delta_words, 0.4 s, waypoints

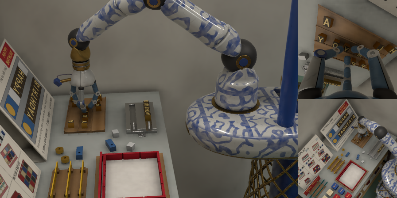R -241 800 1513, 0 100 0, 3 0 100, 24, tips 0 -20 147, 17 10 146, -17 10 147. Base. Camera 851, -1 46 89, 100 2 0

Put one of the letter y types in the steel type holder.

R right 1 down 17 open 1i500500500m500500500
